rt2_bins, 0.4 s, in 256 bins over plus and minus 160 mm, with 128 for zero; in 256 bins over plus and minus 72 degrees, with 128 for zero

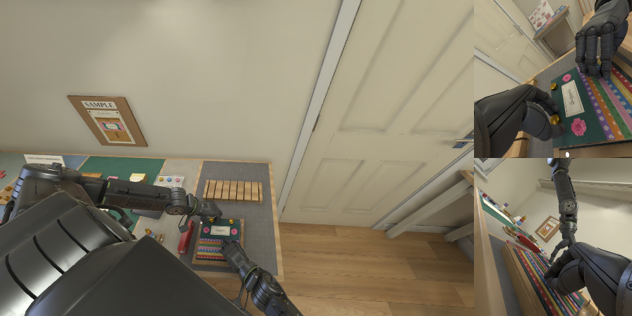R 270 204 40, 17 63 -76, 20 73 65, 0, tips 8 35 102, 17 38 104, 3 42 107, -10 51 101, -23 40 92. L 334 302 49, -1 0 -100, -78 63 1, 24, tips 14 -21 105, 20 -57 105, 5 -58 106, -8 -34 55, -18 -33 49. Base. Head 33 46. Camera 118 45 739, 58 38 -72, 54 -84 0

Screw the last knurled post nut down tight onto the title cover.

0 128 128 128 128 128 128 255 128 128 128 128 128 128 128 128 128 128 128 128 128 128 128 129 128 129 128 128 202 185 127 127 128 128 128 128 128 129 128 128 128 128 128 128 128 128 128 128 128 128
